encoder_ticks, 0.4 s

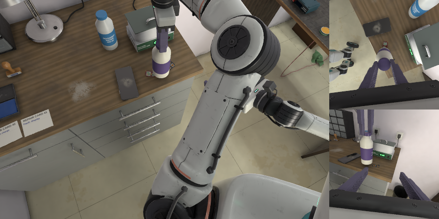R joints 71 16 -88 101 -157 31 -128, 508 197 120, 47 81 -35, 86 -50 0, 104. L joints 129 -9 127 73 43 79 -108, 511 418 201, 0 0 -100, 87 48 0, 40. Torso joints 391. Camera 50 269 765, 38 10 -92, 32 -95 3
2851,2233,1049,3194,264,2405,593,104,3521,1950,3492,2882,2542,2946,822,40,391

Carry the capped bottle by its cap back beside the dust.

2855,2235,1045,3196,262,2404,599,104,3563,2037,3440,2948,2500,2910,690,30,390
